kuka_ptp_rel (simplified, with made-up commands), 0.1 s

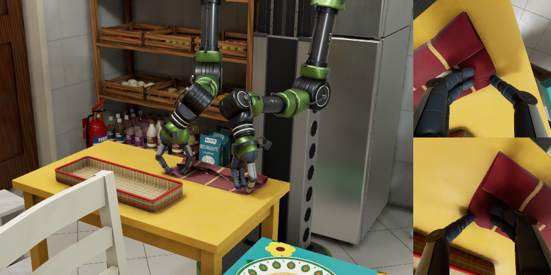R joints -28 10 88 -39 -91 -102, 520 -67 17, 0 0 -100, -60 80 0, 27, tips 0 -23 145, 12 21 146, -12 22 146. L joints -15 4 97 -38 -86 -110, 512 173 17, 1 0 -100, 55 84 0, 26, tips 0 21 145, 12 -22 146, -12 -22 147. Torso joints 646. Base. Camera 1774 865 666, -79 -52 -33, -55 84 0

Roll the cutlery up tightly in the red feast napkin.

R: PTP_REL {A1 -0.24, A2 -0.03, A3 0.04, A4 -0.03, A5 -0.16, A6 0.18}
R: GRIP(19.5)
R: SET_index({index_x 0.0, index_y -1.8, index_z 0.0})
R: SET_middle({middle_x 0.0, middle_y -1.6, middle_z 0.0})
L: PTP_REL {A1 -0.14, A2 -0.07, A3 0.10, A4 -0.03, A5 -0.10, A6 0.09}
L: GRIP(17.3)
L: SET_thumb({thumb_x 0.0, thumb_y -1.2, thumb_z 0.0})
L: SET_index({index_x 0.0, index_y 2.8, index_z 0.0})
L: SET_middle({middle_x 0.0, middle_y 1.7, middle_z 0.1})
